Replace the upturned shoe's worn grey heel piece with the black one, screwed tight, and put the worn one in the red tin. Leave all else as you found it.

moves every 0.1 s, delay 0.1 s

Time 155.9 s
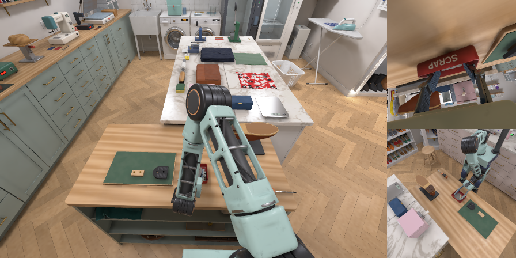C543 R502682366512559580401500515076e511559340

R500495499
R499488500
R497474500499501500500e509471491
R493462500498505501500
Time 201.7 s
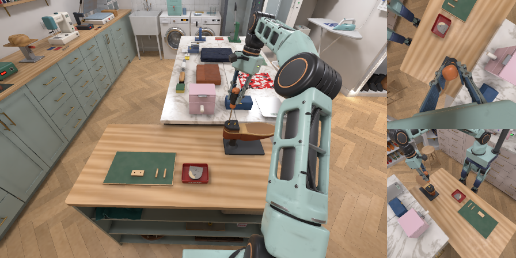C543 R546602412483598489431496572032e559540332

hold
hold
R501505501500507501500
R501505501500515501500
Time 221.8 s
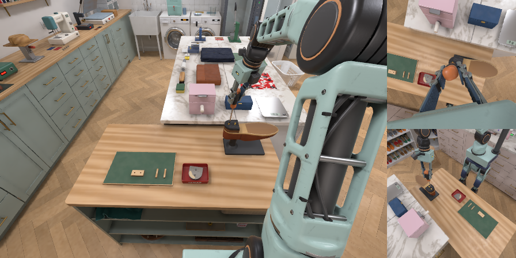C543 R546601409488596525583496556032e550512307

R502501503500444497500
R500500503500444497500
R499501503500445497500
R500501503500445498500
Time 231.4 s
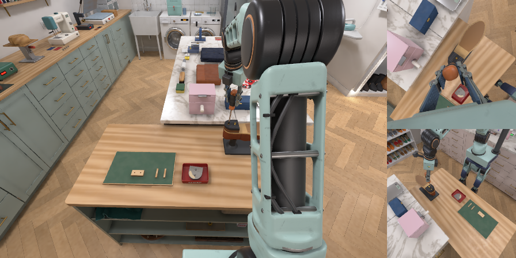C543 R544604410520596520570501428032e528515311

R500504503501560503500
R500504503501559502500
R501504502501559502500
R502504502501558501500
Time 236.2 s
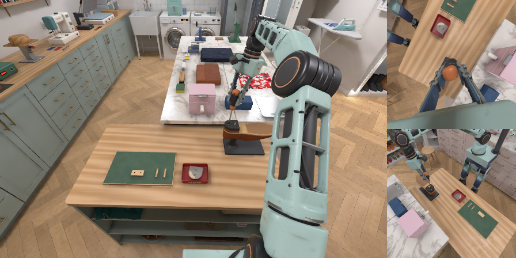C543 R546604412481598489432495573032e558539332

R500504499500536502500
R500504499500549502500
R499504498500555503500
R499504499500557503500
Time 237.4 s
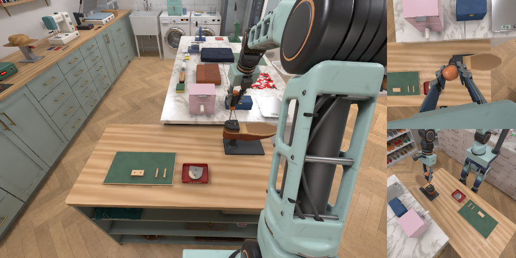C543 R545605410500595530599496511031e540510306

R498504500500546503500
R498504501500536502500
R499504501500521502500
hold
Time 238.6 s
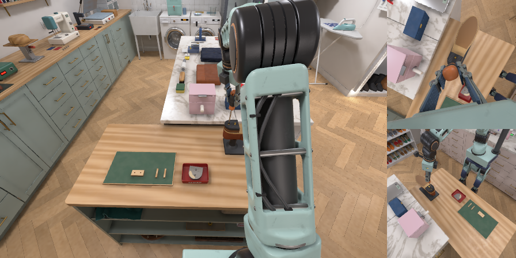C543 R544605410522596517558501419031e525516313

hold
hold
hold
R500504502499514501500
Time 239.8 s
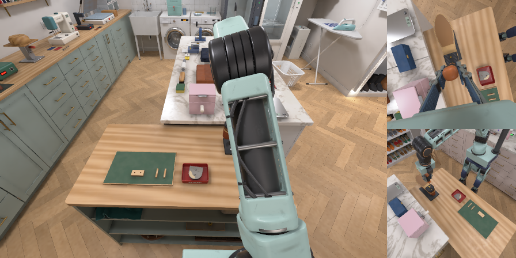C543 R544605411525597502496503400031e521526323

R501504502500528501500
R501504502500534501500
R501504501500533501500
R501504501500522501500
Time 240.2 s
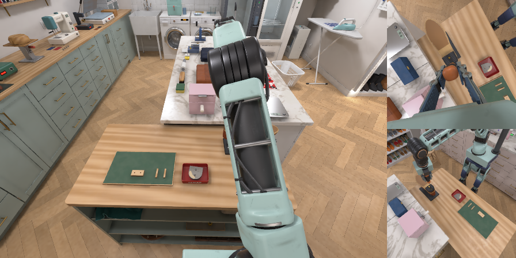C543 R544605412523597493466502406031e522533329

hold
R501504499
R501504499500504499500
hold
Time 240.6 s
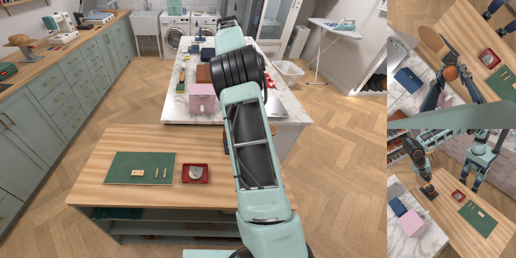C543 R544605412520597490451502413032e523536332

hold
R501504499499496499500
R501503499499490499500
R501503499499492499500
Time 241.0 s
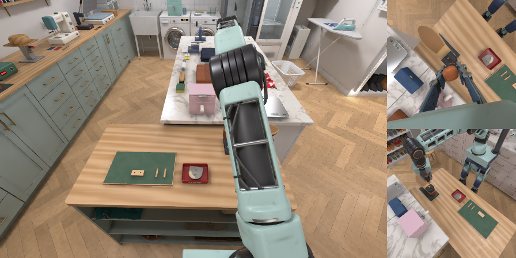C543 R544605412521597491452502412032e522535331

R501501500
R501492500
R501482499500498499500
R501483499500491499500
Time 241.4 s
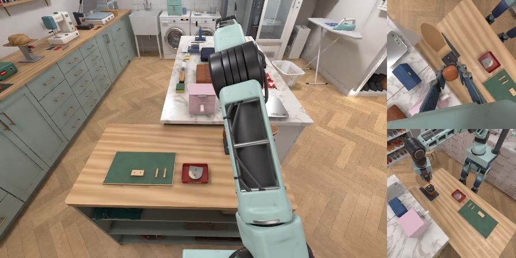C543 R544604412522597491458501409032e522534329

R500493499500482499500
R502500499500467498500
R502500497500454498500
R502499496500448498500
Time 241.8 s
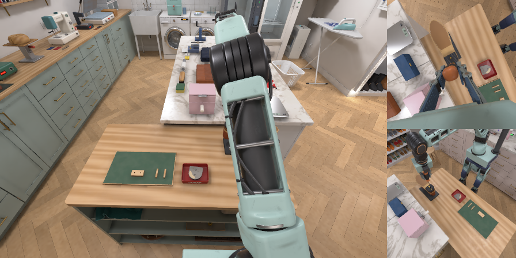C543 R545600411525597499486502401032e522528324

R504500497499446498500
R505500497499445497500
R505500497500446497500
R505499497499446498500
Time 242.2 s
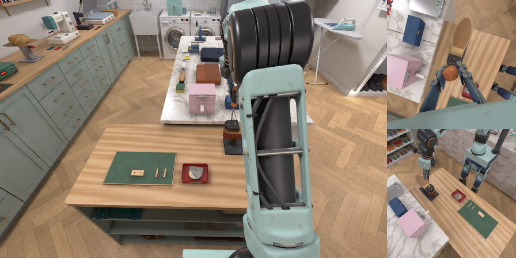C543 R546600410521596518562501421032e527515311

R506500498499448498500
R506500500499449498500
R505500499499451497500
R506500500500451497500
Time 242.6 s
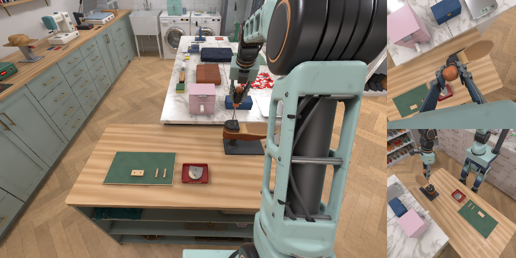C543 R548600409505596529599498490032e538510304

R506500501500450498500
R506500501499448498500
R506501502499447498500
R505501502500445497500
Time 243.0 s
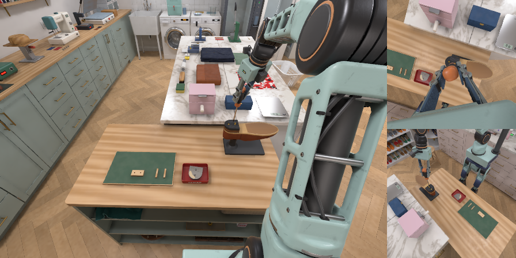C543 R551600409487596525579495561032e549512307

R505501503500445497500
R504501503500446498500
R503501503500445498500
R503501503500447497500
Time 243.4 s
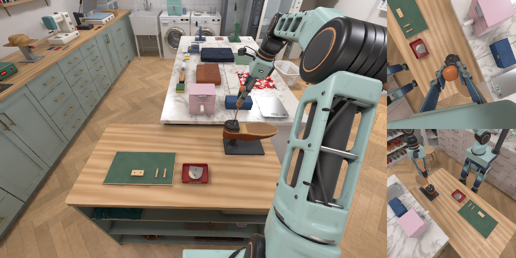C543 R553600411476597508508494599032e559523318

R502500502500449497500
R501500502500460498500
R501500501500473499500
R500499500500487500500
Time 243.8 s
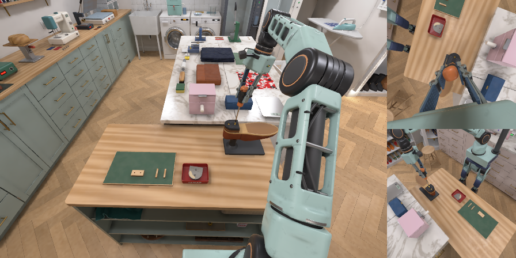C543 R554600411479597491440495580032e560538330

hold
hold
R500504500500500499500
R500507500
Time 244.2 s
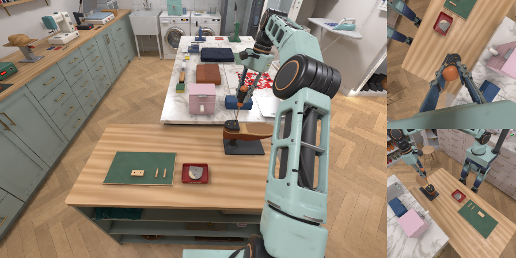C543 R554600412480597488431495572032e559541333

R500506501
R501505500501500500500
hold
hold
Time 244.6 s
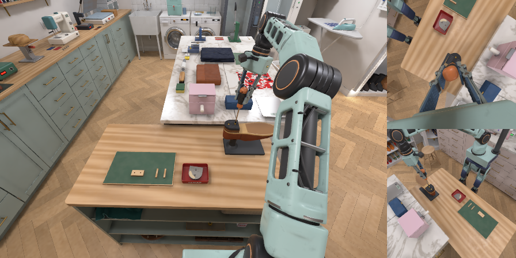C543 R554602412481598489431495572032e559540332

hold
R500504501500508500500
R500505500500515500500
R500505500500520501500
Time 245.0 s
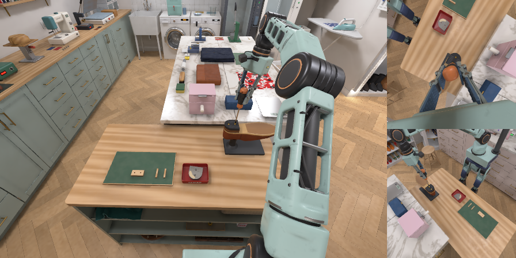C543 R554602412480598490434495575032e560539331

R500504500500522501500
R500504500500523501500
R499504500500524501500
R499504500500524501500
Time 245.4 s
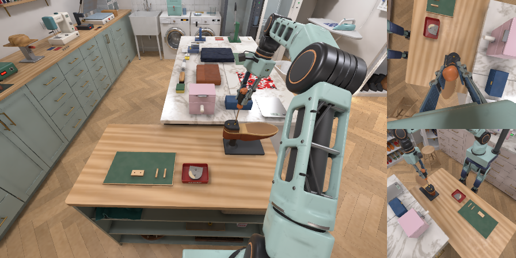C543 R554603411477597497461493592032e561532326

R499504500500523501500
R499504500500523501500
R499504500500523501500
R499504500500523501500
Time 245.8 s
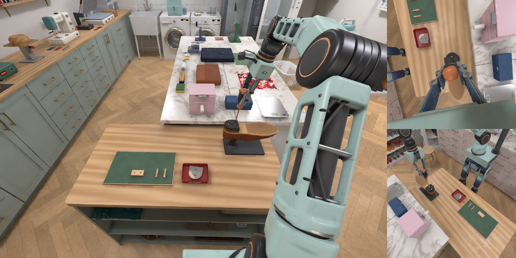C543 R554603411476597506495493600032e561526320

R499504501500523501500
R499504501500524501500
R499504501500524501500
R499504500500524502500
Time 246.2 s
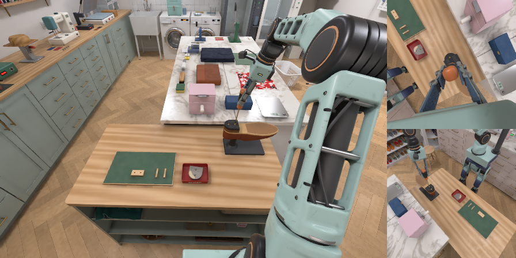C543 R554603411478597514529493595032e558520315

R499504500500523502500
R499504500500523501500
R498504501500524501500
R499504501500523501500
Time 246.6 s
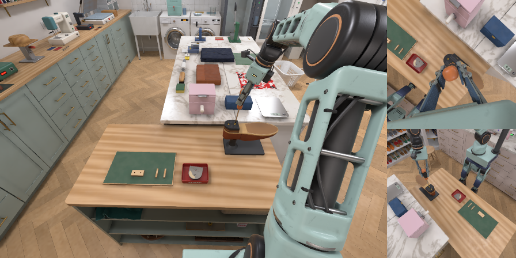C543 R554603410482596521561494579032e554516311

R499504501500526501500
R498504501500537502500
R498504500500547502500
R498504500500547502500
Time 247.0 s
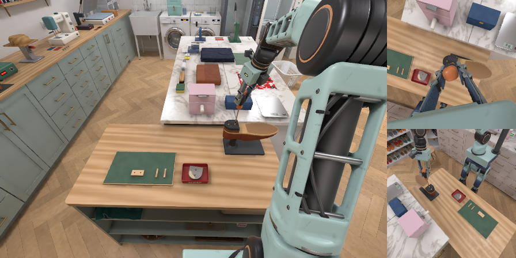C543 R553603410491596527589495546032e548512307

R498504501500539502500
R499504501500523502500
hold
hold
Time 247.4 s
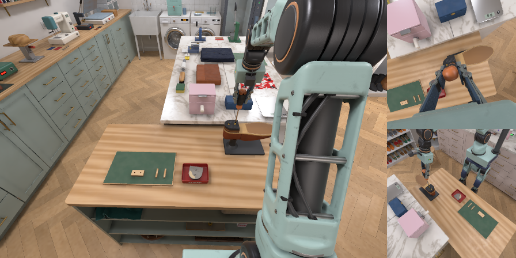C543 R552603410505596528600497492032e540511306

hold
R499504501500517501500
R499505502500536502500
R498505502500548502500
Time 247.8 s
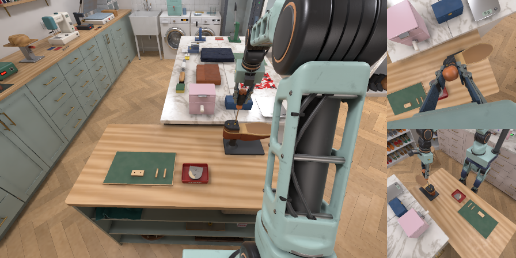C543 R552603410507596528598499481032e538511307

R498505502500555502500
R499505503500559503500
R500505503501559503500
R501505502501559502500
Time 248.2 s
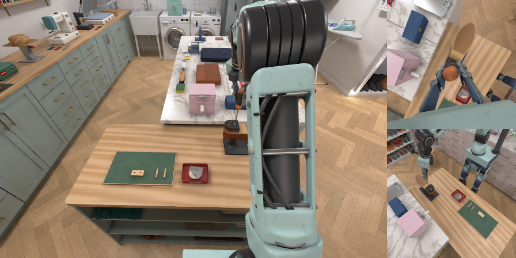C543 R552603411521596516556501417032e528517314

R501505502501559502500
R501505503500560502500
R501505502500558502500
R501505501501552501500
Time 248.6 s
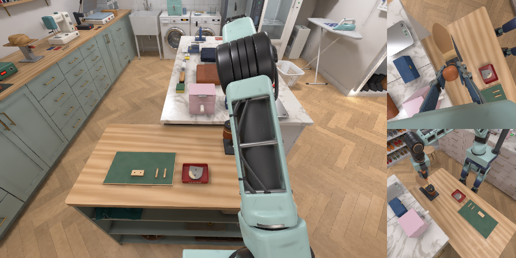C543 R552603412522597494470501404032e525532329

R501505500501544501500
R501505501500526500500
hold
hold
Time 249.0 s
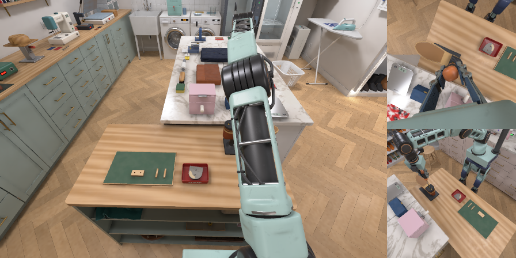C543 R553603412513598484421500439032e531543337

hold
R501497500
R501491500
R500490499500493499500
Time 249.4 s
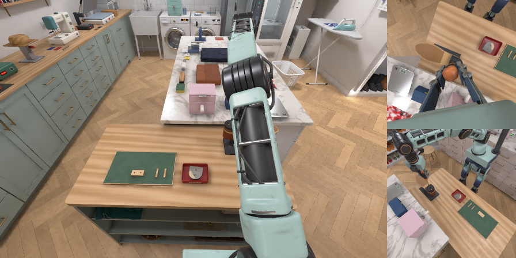C543 R553603412513598483420500440032e531543337

R499495499500482499500
R498499499500467499500
R498500499500455498500
R498499497500449497500
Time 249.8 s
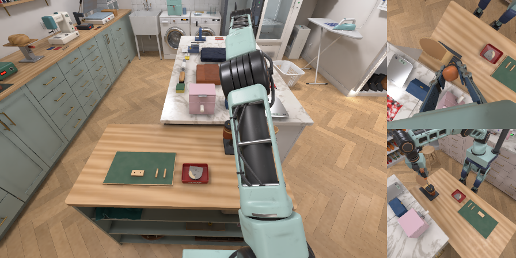C543 R553601412518598488439501420032e528538333

R498499497500447497500
R499500497499446497500
R500500497499446498500
R501500497499445498500
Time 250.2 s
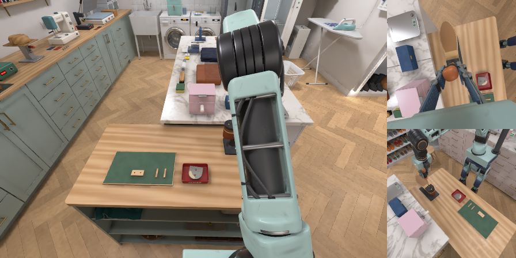C543 R552601411525597506515502401032e524522320

R502500497499445498500
R502500498499445497500
R502500499499447498500
R502500499499447498500
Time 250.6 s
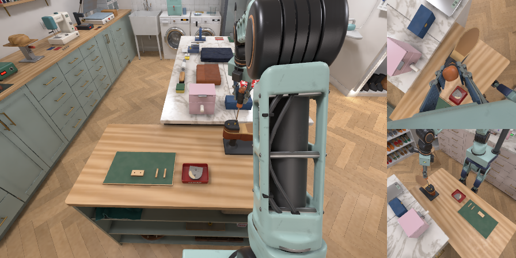C543 R552601410516596523583500444032e532512308

R503500499500448498500
R502500500500449498500
R502500500499448497500
R503501501499448497500
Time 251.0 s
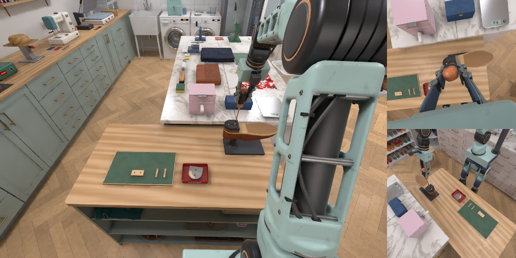C543 R553601409497596529598497520032e543511305

R502501502500447498500
R502500502500445498500
R502500502500444497500
R501501503500444497500
